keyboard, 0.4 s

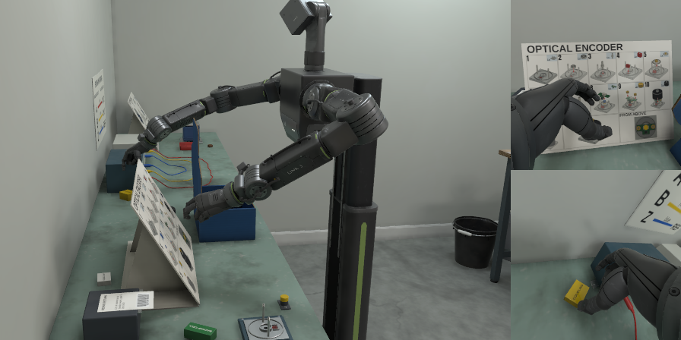R -462 540 1935, -15 96 -23, -83 0 56, 43, tips 13 2 104, 13 77 105, 5 37 63, -9 34 56, -18 32 50. L -137 485 1317, -34 74 58, 91 12 39, 50, tips 13 -8 105, 20 -70 105, 5 -71 105, -8 -34 56, -18 -33 50. Base. Camera 655, 1 26 96, 100 -2 0

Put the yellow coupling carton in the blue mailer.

R> f1
